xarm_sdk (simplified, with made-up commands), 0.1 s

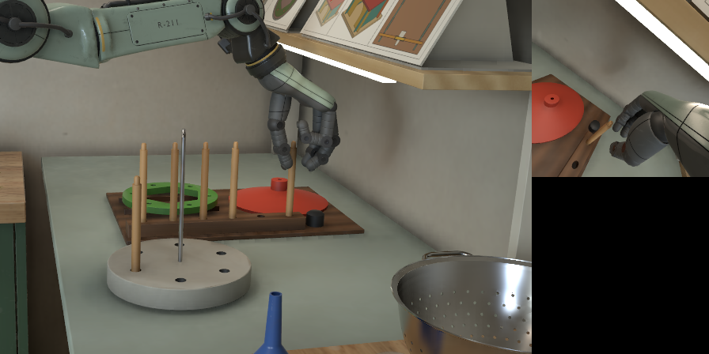R 887 165 138, 0 0 -100, 100 -5 0, 19, tips 19 37 149, 30 75 150, 8 75 150, -13 48 80. Base. Camera 396 -1017 436, 33 91 -25, 94 -33 5
arm.set_servo_cartesian([887.2, 164.8, 137.9, -179.8, 0.1, 86.9])
arm.set_gripper_position(140)
arm.move_thumb(19.1, 36.8, 148.7)
arm.move_index(30.5, 74.9, 150.2)
arm.move_middle(8.1, 74.9, 149.9)
arm.move_ring(-13.2, 48.0, 79.8)
base.move(0.0, 0.0, 0.0)

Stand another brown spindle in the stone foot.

arm.set_servo_cartesian([887.6, 169.8, 135.7, -179.8, 0.1, 86.9])
arm.move_thumb(19.3, 36.8, 148.7)
arm.move_index(30.5, 74.7, 150.2)
arm.move_ring(-13.2, 48.0, 79.9)
